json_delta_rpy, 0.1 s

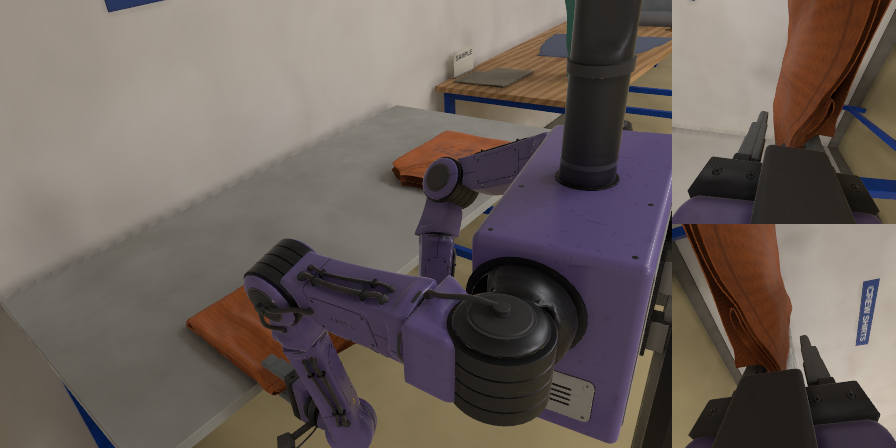R 497 -87 820, 98 -18 -3, 3 -1 100, 45. L 541 124 819, 98 -18 -4, -4 0 -100, 45. Base. Camera -44 611 1557, 53 -68 -50, -83 -55 -13

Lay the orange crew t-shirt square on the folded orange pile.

{"right": {"position": {"x": 0.1, "y": 0.0, "z": -1.6}, "rotation": {"roll": -0.1, "pitch": 0.2, "yaw": 0.0}, "grip": 0.37}, "left": {"position": {"x": 0.0, "y": 0.0, "z": -1.7}, "rotation": {"roll": 0.3, "pitch": -0.3, "yaw": 0.0}, "grip": 0.37}}
